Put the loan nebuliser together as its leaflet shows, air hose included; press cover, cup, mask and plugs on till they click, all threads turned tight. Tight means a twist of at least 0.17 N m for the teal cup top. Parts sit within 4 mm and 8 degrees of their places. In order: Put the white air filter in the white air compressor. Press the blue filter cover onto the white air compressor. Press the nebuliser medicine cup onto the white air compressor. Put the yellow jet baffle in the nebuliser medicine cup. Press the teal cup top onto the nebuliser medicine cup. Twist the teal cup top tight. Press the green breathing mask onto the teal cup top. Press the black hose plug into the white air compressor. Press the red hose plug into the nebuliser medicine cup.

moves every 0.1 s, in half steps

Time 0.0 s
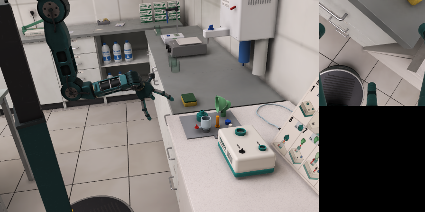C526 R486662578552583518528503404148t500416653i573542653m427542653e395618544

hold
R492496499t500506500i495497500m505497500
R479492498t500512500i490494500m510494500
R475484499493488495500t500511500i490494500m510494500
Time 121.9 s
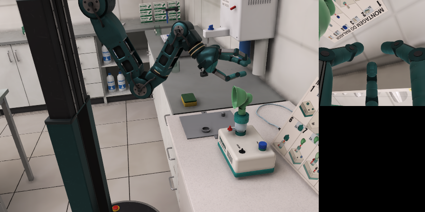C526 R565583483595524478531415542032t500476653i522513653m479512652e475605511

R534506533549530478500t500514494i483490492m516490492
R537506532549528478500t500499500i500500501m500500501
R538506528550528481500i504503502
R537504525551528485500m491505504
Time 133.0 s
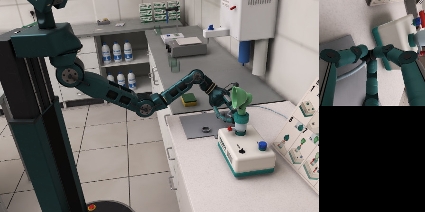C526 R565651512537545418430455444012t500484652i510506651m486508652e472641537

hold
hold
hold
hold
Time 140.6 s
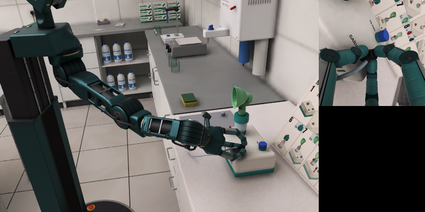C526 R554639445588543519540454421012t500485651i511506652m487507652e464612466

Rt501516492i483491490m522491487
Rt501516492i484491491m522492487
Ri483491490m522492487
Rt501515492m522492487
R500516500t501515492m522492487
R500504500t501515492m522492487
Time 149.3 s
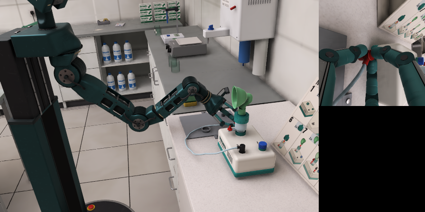C526 R567649502570548447473449418010t500483652i506504651m486508651e466649521

R471416465504484501500t500511495i487493492m514492492
R457426446506476500500
R443438432505470498500t500512494i486492490m516491491
R433450420504464495500t500514493i484491489m518490489
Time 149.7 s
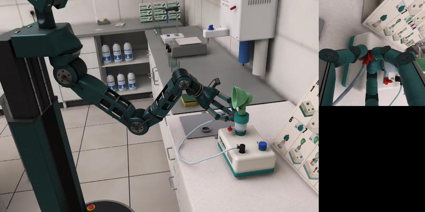C526 R557634492579549463488452413010t500483652i506504651m487508651e467646510

R428458416500462489500i483490488m519489489
R430462415498462482500
R438466418497462480500
R472472435500470489500
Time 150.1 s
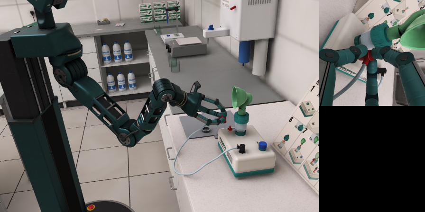C526 R546627477590540482504452412009t500483652i506503651m487508652e459648492

R518484464503480503500
R543496489504490512500
R536502501504496512500t500510496i490494494m513493493
R518502503502500507500
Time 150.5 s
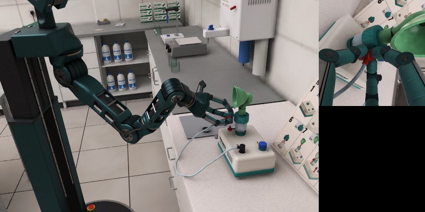C526 R551625473589545492515455412010t500483652i506504651m487508652e463640486

hold
Rt500510495
hold
hold
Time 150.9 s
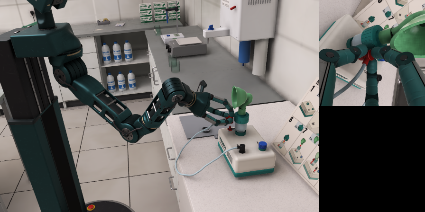C526 R551625473589545492515455412010t500483652i506504652m487508652e464639486

hold
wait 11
Rt500511495i490494494m514493492
hold
hold
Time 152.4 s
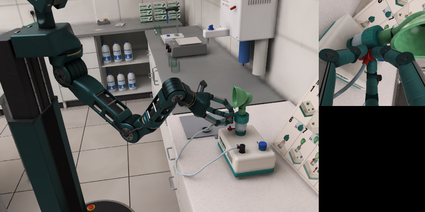C526 R551625473589545492515455412010t500483652i506504652m487508652e464639486

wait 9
Ri491494495m514493492
hold
hold
hold
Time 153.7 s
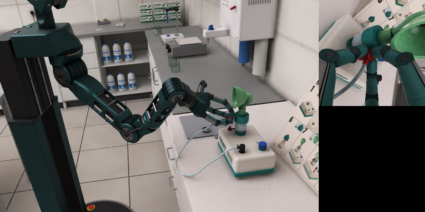C526 R551625473589545492515455412010t500483652i507504652m487508652e464639486

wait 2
Rm515493492
Rm515493492
Rm515493492
Rm515493492
Rm515493492
Rm515493492
Rm515493492
Rm515493492
Rm515493492
Rm515493492
Ri491494495m515493492
Ri491494495m515493492
Ri491494494m515493491
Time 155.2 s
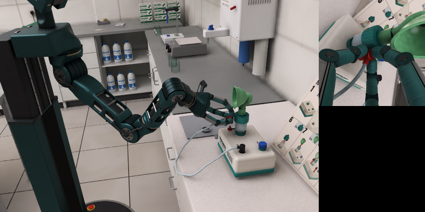C526 R551625473589545492515455412010t500483652i506504652m487508652e464639486

Ri491494494m515493491
Ri491494494m515493491
Ri492495495m515493492
Ri492495495m515493492
Ri492494495m515494492
Ri492494495m515494492
Ri492494495m515494492
R497508497500498500500i492494495m515494492
R496516494500496500500i492494495m515494492
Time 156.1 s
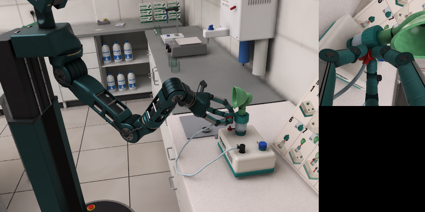C526 R551626473589545492515455412010t500483652i506504652m487508652e463639486

R498522495i492494495m515494492
R499522497i492494495m515494492
R500520500m515494492
R499516502i492494495m515494492
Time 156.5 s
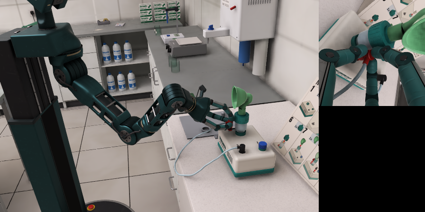C526 R551630472589545494517455412010t500483652i507504652m487508652e462641486

R500512500t501512494i491494494m516493491
Rt501513493i488492492m518492489
Rt501515492i486491491m520491488
Ri485491490m520491487
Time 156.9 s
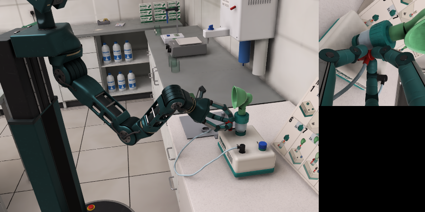C526 R551630472589544494516454413010t500483651i507504652m487508651e461642486

Rm520491487
R501512498i486491490m520491487
R501520498i486491491m520491488
R501528498i486491491m520491488
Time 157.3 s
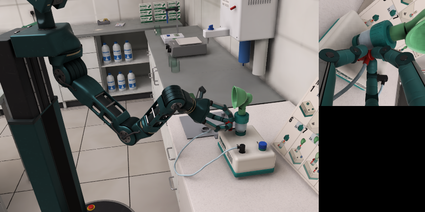C526 R551631472590544494516454413009t500483651i507504652m487507651e461642486

R501530498t501515492i486491491m520491488
R501530498t501515492i485491490m520491488
Rt501515492i485490490m520491488
Rt501515492i485490490m520492488
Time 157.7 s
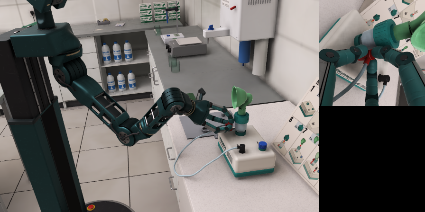C526 R551632472590543493516454413010t500484651i507504652m487507651e460644487

R501522498t501515492i485490490m520492488
Rt501515492i485490490m520492488
R501516498t501515492i485490490m520492488
R501504498t501515492i485490490m520492488
R501498498t501515492i485490490m520492488
R501494498t501515492i485491490m521492488
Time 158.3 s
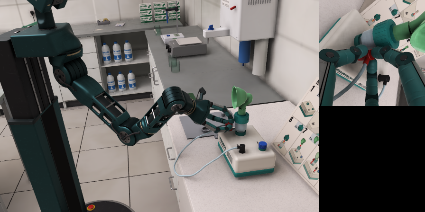C526 R551632472589544493516454413009t500483651i507504652m487507651e461643487

R499494497t501515492i486491491m521492488
Rt501515492i487491491m521492488
Rt501516492i487491491m521492488
Rt501516492i487491491m521492488
Rt501516492i487491491m521492488
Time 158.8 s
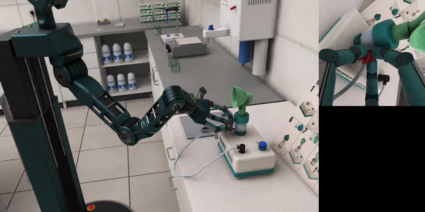C526 R551632472589545494517455412009t500483652i506503652m487508651e461642486

Rt500508496i493496496m511496494
R498498499t500500499i500500501m501500500
Rt500499500i501500500m499500500
Rt500499500i501501500m499501500
Rt500499499i502501499m498501499
R498500499
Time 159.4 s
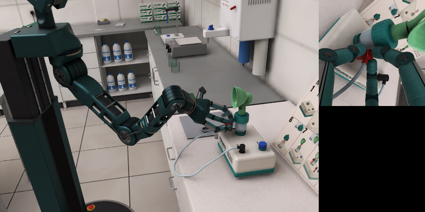C526 R551631472589545493516455412014t500480652i507504652m485509651e461642486

R494498500501500498500m499500500
R485494500498502493500m501500500
R473490502500504489500
R462482504506506485500t500500501i505503501m500500501
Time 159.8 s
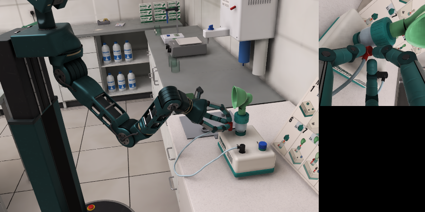C526 R549630472590542492514454412015t500480651i508505651m485509651e459645487

R450470506514508486500t500501501i508505501m499501501
R442454505523512490500t500501501
R440442505533512498500
R441434503539514505500
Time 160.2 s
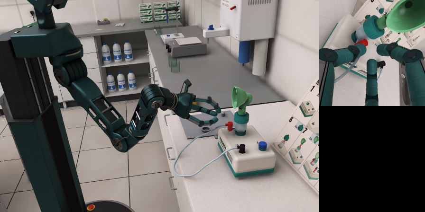C526 R538623473593536490504464407020t500481652i515509652m484509652e454649485

R447438503535512509500m499501500
R458448503529508509500
R471464502521506506500
R482476502515504506500
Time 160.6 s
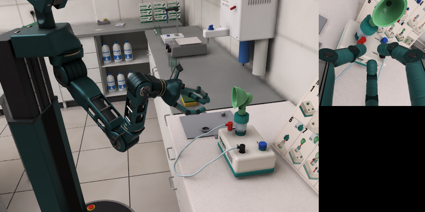C526 R527611474590544493498488401022t500481652i516510653m483510652e454643479

R491488501
hold
R500500500502500501500
hold
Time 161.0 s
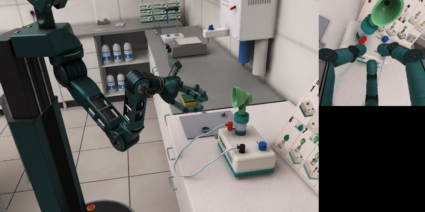C526 R526609474589545493497491400022t500481652i516510653m483510652e455642477

R500500500500500500500
hold
hold
hold
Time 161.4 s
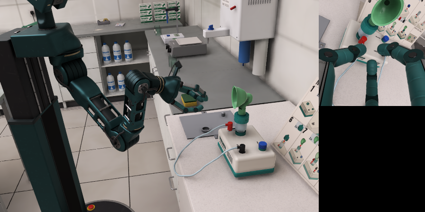C526 R526609474589545494497492400022t500481652i516510653m483510652e455642477

hold
hold
hold
hold
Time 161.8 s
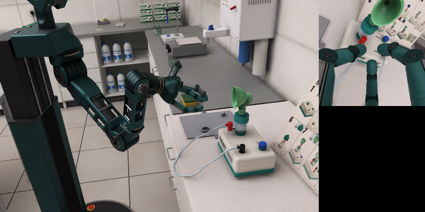C526 R526609474589545494497491400022t500481652i516510653m483510652e455642477

done
